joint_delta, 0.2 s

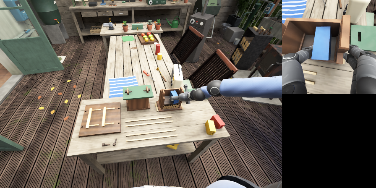R joints 86 67 -121 116 -21 -29 -154, 744 -374 110, 58 17 -79, 10 -99 -14, 79, tips 0 -52 177, 15 50 178, -15 49 178. Torso joints 828. Base. Camera 135 -18 863, 68 -7 -73, -11 -99 -1

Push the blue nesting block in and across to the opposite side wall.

R500500500500500499500506t500497500i500503500m500505500 B500500500
